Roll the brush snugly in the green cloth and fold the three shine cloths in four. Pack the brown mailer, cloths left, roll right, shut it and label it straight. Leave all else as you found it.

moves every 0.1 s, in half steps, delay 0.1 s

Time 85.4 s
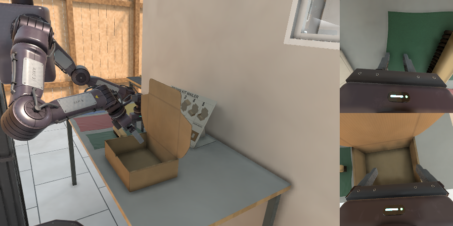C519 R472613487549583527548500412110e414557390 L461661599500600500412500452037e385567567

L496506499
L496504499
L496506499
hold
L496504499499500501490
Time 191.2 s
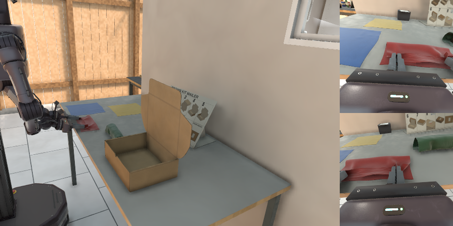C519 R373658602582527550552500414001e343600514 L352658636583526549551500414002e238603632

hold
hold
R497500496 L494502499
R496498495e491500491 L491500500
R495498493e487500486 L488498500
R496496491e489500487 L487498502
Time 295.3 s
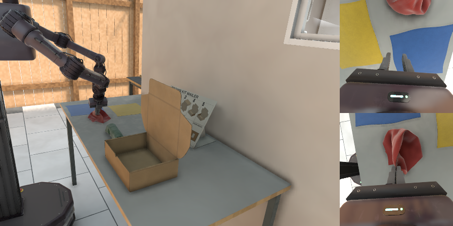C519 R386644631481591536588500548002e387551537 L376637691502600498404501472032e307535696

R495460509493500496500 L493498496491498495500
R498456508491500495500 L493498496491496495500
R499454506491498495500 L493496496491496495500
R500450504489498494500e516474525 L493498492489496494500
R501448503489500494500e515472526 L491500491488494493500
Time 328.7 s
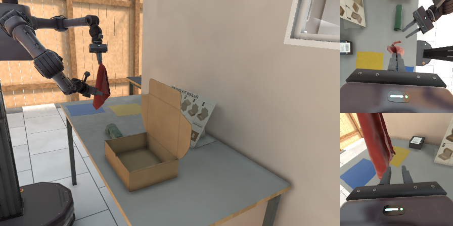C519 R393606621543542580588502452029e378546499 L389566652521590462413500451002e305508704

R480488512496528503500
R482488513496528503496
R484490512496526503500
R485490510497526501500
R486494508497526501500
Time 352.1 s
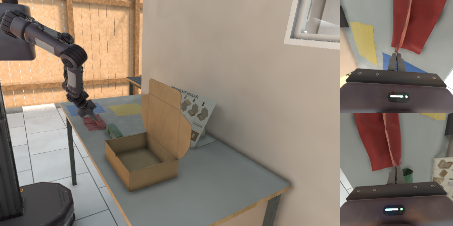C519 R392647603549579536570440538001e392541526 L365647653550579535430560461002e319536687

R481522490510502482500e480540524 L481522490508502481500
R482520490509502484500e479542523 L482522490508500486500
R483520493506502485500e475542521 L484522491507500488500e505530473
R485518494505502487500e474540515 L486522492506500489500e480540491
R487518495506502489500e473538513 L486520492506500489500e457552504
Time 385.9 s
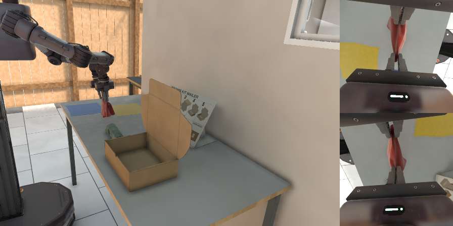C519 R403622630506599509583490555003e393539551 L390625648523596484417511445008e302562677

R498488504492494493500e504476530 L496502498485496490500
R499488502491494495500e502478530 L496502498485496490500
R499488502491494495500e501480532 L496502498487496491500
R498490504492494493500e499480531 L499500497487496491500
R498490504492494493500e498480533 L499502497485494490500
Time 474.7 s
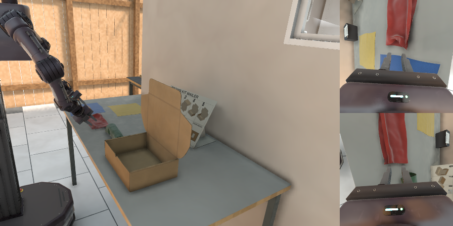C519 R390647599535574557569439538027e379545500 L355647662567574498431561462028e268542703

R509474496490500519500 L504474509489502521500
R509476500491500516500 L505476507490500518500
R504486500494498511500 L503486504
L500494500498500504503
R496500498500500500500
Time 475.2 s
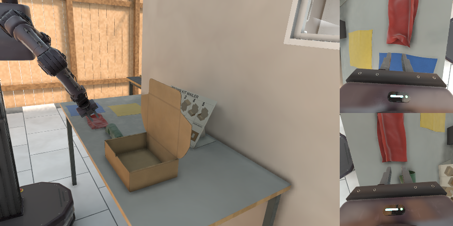C519 R393642598523583551577452543030e382540499 L357642664556582491423548458031e268537705

hold
hold
hold
hold
hold
R499496502498506504503
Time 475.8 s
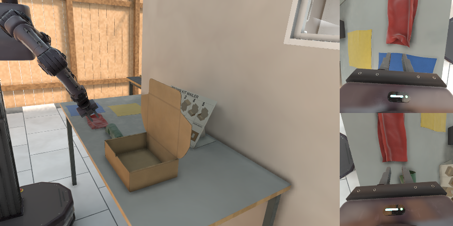C519 R392642598523583551577452542030e382540499 L357642664556583491423547458031e268537705

R498496508497514510507
R499496511496516512500
R500496513494518511512 L498498499
R500496513493520512500
R498494512494520515506
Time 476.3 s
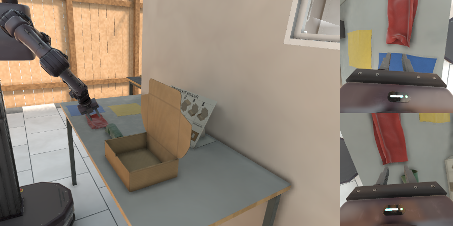C519 R392641601522586545586461533042e383542502 L356642664556583491423547458031e268537705

R497494514494520515500
R496496516494522515505
R495498518494524515500
R495498518493524517507
R495498518493524517500e511512542
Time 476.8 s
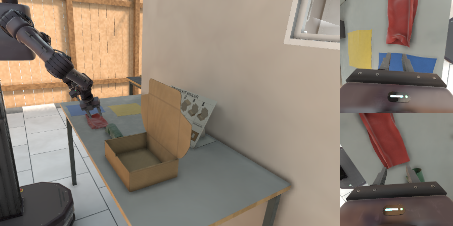C519 R392640606517592535597477513060e385546511 L356642664556583491423547458031e268536705

R495498518492526519506
R494500519492526519500
R493498521492528519507
R491498520492528519500
R490500522492528519507
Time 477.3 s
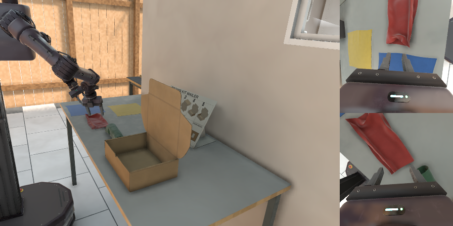C519 R390640612508597525599495488074e386550522 L356642664556583491423547458031e268536705

R490500522492528519500
R492500523493528517505
R493500526493530512500
R491502529492532507505
R490504531492534502500
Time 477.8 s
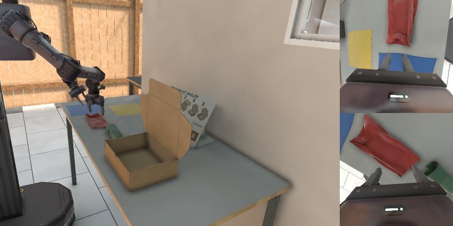C519 R388641620501599517592506461091e384554535 L356642664556583491423547458031e268536705

R492504532492534502504
R490506531492532502500
R490508531492530502505
R489510528494530503500
R490510527494530503504
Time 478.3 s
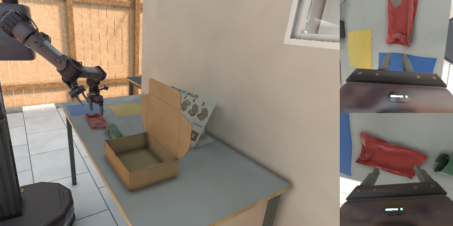C519 R386643629502600509575504434100e380558550 L356642665556583491423547457031e268536705

R491512520494528503500
R495512518495526502503
R495514513495526502500
R495514509495524502503
R495516504495522502500
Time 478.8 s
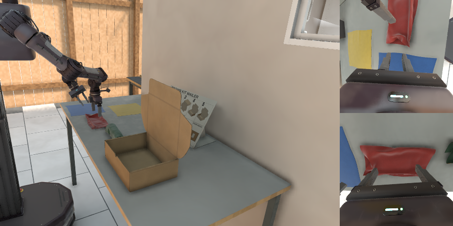C519 R384647634501600502556501417110e376559560 L356642664556583491423547457031e268537705

R497518501496520503500
R499526497
R500532496500502500500
R499522497
hold
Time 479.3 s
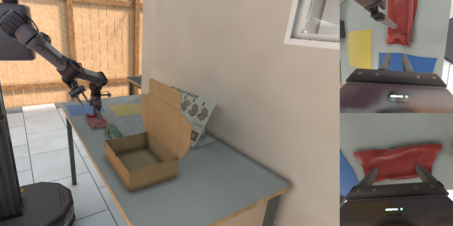C519 R384654635500600500548500412110e373560564 L356642664556583491423547458031e268537705

hold
hold
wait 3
R498498495
hold
R499498497
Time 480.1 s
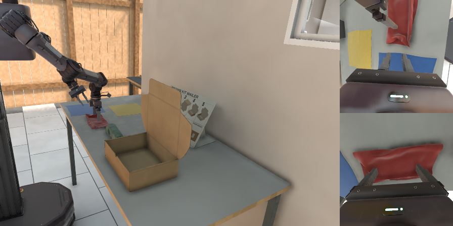C519 R384654634500600500548500412110e373560563 L356642664556583491423547458031e268537705

hold
hold
R499504497
R499512497
R497518496
R497518496
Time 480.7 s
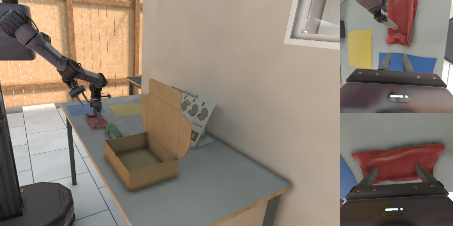C519 R384657634500600500548500412110e372560564 L356642664556583491423547458031e268537705

R499516497
R496514498
R496508498
hold
hold
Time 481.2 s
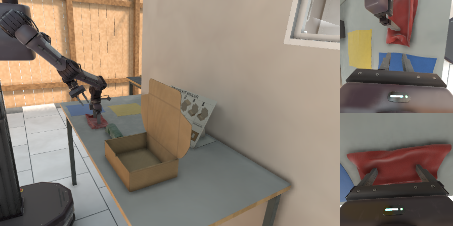C519 R384660635500600500548500412110e371561565 L356642664556583491423547458031e268537705

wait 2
R499500497
hold
R499500497
R497500496500492500500
R494500494500482500500
R492498493500478500500
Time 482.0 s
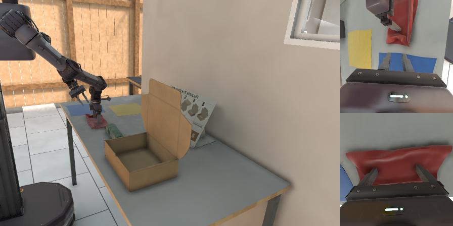C519 R383661634500600500554500416110e371560566 L356642664556583491423547458031e268537705

R491498491500476500500
R490500493500474500500
R490500493500472500500
R490498493500470500500
R490498493500468500500
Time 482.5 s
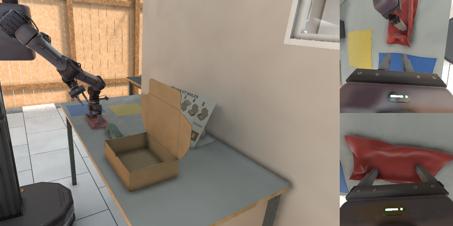C519 R381661633500600499574500432110e372560564 L356642664556583491423547458031e268537705

R490500493500468500500
R491500491500466500500
R490500490500464500500
R487500491500464500500
R487500491500464500500
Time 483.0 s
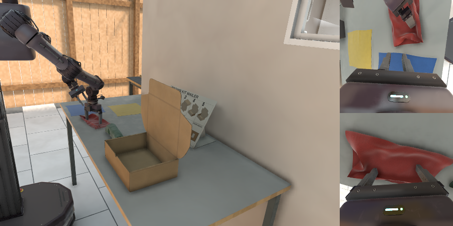C519 R379661631500600499592500460110e374559564 L356642664556583491423547458031e268537705

R489500492500464500500
R489500492500464500500
R489500492500462500500
R489500492500462500500
R490500490500464500500
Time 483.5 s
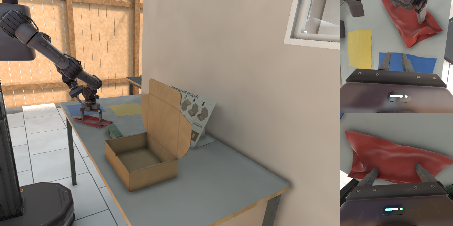C519 R376661630500600499600500495110e375558563 L356642664556583491423547458031e268537705

R488500489500466500500
R489502492500466500500
R489502492500466500500
R489500492500468500500
R490500493500470500500
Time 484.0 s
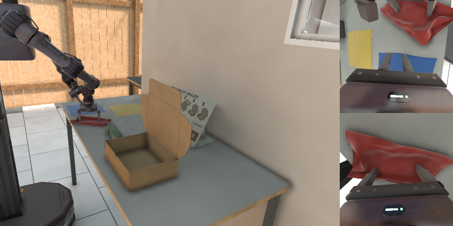C519 R373661628500600499596500527110e377556562 L356642664556583491423547458031e268537705

R490500493500470500500
R491502491500472500500
R492500493500476500500
R492500493500478500500
R492500493500480500500
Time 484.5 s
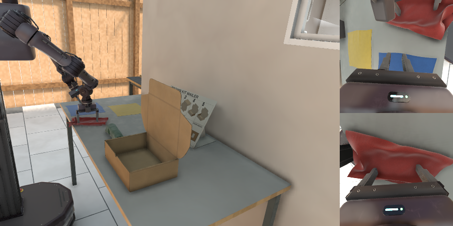C519 R371661627500600499587500550109e378555562 L356642664556583491423547458031e268537705

R496500495500488500500
hold
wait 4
R499502497
R499502497501500498500
hold
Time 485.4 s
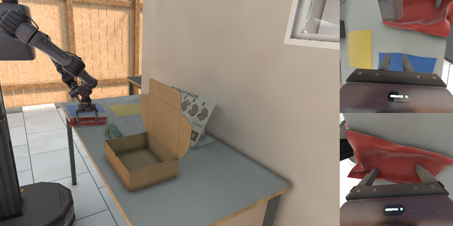C519 R370661627501600499583500555109e379555562 L356642664556583491423547458031e268537705

hold
R501504498
hold
hold
hold
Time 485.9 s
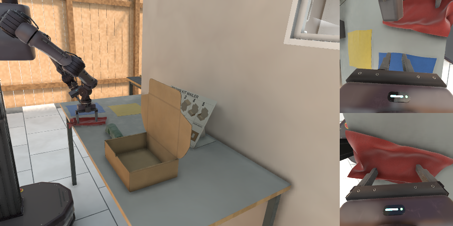C519 R370661627501600499583500555109e379555562 L356642664556583491423547458031e268537705

R500502496503498499500
R500502496503494499500
R501504494501488498500
R504502493501484498500
R505502491501480498500
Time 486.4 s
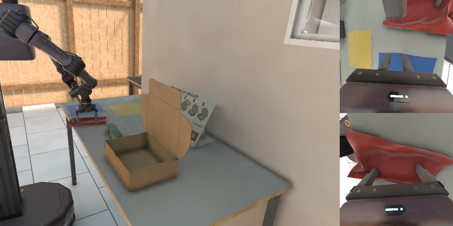C519 R370661626500600500578500562110e379554562 L356642664556583491423547458031e268537705

R503504490501480498500
R503504490501480498500
R503502490501480498500
R503502490501482498500
R502504492501484498500
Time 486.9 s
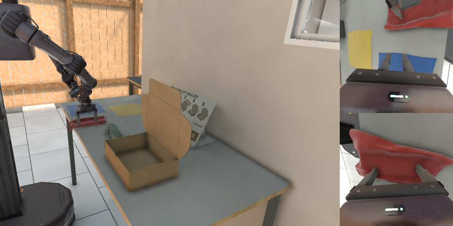C519 R371661624501600500565500576110e381552561 L356642664556583491423547458031e268537705

R503504495501488498500
hold
hold
hold
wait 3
R500484496501500498490 L498498492501500498503
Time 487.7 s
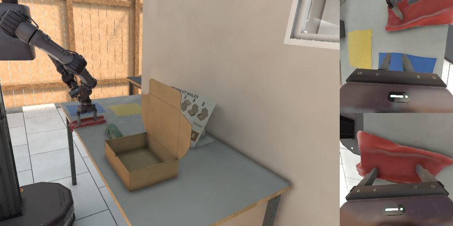C519 R371661624501600500561500579110e381552562 L356642664556583491423547458031e268537705

R498468495503500499490 L495498484501500498505
R497464496505502498488 L491500479
R496468495509502496500 L488498475501500498507
R495472493515504494489 L487498470502500496500
R493476487522506494490 L485498465503498495500
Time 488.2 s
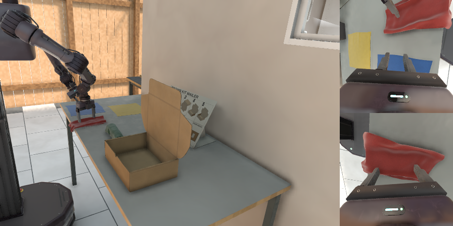C519 R371653623504600506562493578093e386549554 L354642659557582492424549458038e267538704

R489480478525506491500 L482498458504498493500
R485480469527506492494 L480498453504500493504
R483480461529506493500 L477500446504500493500
R479482455530506491494e510480414 L474500443502498492500
R475482450531506489500 L472500442502498492500
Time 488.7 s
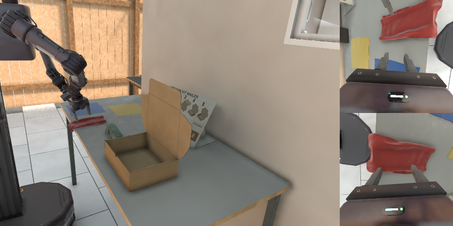C519 R366648614513594531565469569076e390546531 L349642646562578495428555458042e266544701

R474482447531508489493 L472500439502498492504e510532481
R472484446533508490500e482496420 L470500438503498490500
R472486451533508490494e467514423 L471500441505500491503
R470488454533508490500e459526437 L471500444505500491500
R470488463533508489496e454534455 L473500449503498490500
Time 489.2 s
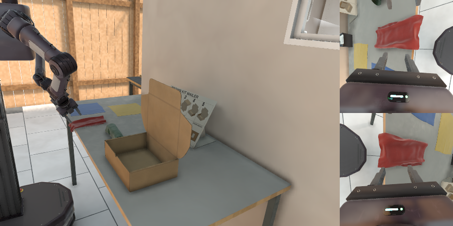C519 R359644600523580555566445552063e384547510 L341642630568573497433562460049e268554695

R471492473531506485500e450544471 L475502457505498487500
R471498482527504480500e445552484 L479506463510498482504
R467510489522502476500e438562496 L480514466514500478500
R464520494519502474500e430566507 L479522468516500475500e485554431
R465528497519502474500e424564511 L479528472516500475500e472550426
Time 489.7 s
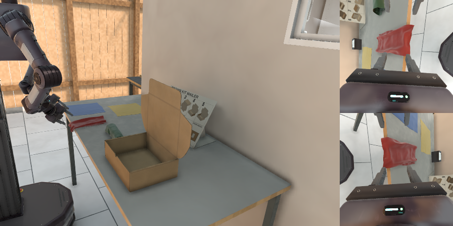C519 R350645595538560570555424535059e369561506 L335645620580560504445576466053e267568680

R469534499517500473497e420558513 L481532476516500475503e469544424
R476536503515500476500e423550515 L489534483515500476500e473538424
R485534508514502478500e426542519 L496534486514498478500e477530426
R493534508513500480500e429536521 L504534493513498480500e481526426
R500534509512500482500e431530522 L506534497512500482500e486520429
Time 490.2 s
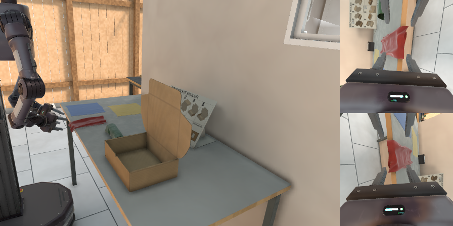C519 R345655596550538578536409522056e348574511 L333654615591539512464590477056e260577659

R506534510510500482500e432526529 L511534501511500483500e492516427
R506530510509500484500e437522532 L512532504509500484500e497514430
R504518505e461512522 L505520503e501508457
R502508501 L499506502503500499500
hold
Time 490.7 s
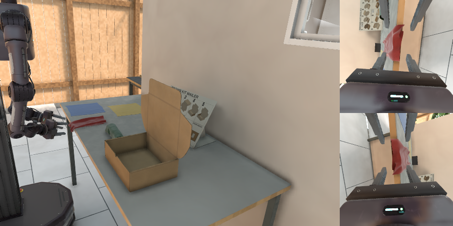C519 R346661598553528580526405516056e335579517 L335660615595529514474595484056e259580645

hold
hold
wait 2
R499500502
L500500500
hold
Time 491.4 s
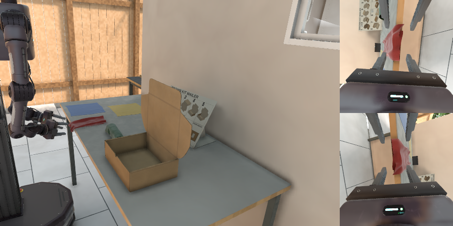C519 R346661599553528580526405516056e335579517 L335661616595529514473595484056e259580645

hold
hold
R505500507504500493506 L507502504504500493506
R510502515507500488514 L515506510507500488514
R515502519509502487500e455512537 L517506514509500484500e515506440
R517502518510502485500e449510540 L521504516509500484500e520504425
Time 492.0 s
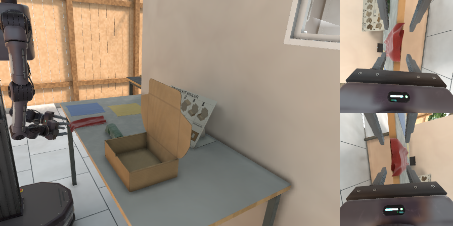C519 R349662601555521581519403512067e329581523 L338661618597521515481597488058e262581637

R519502515507500488500e458506543 L522504514507500488500e531500426
R522502514505500491500e470504543 L524504515505500491500e539496432
R524502515504500493500e475502541 L522504514506500494500e538496450
R518502512503500495500e479502539 L517502511505500496500e531496469
R509502505502500496500e488500523 L508500507502500496500e518498484
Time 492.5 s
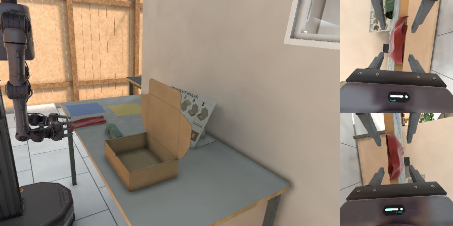C519 R355662605557511582511401507070e321582534 L344662621598512516489599494070e271580621

Re496500507
hold
hold
R500494500500500500497 L500496500500500500497e493502508
R500492500500500500496 L500492500500500500496e486504517
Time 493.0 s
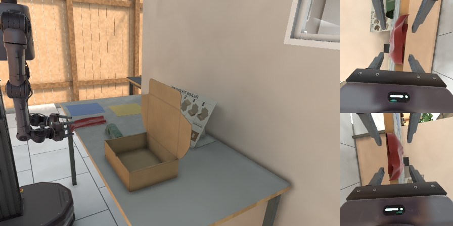C519 R355662606557511582510401506070e321582534 L345662622598511516490599493070e271581621

R500490500 L499490502e479504525
R498490499e511498472 L497488501e478502529
R495490497e506498472 L495490497500500500494e478502524
R493492496500500500488e503498477 L491492495500500500487e481502519
R491492495e503498481 L489492494e481500515
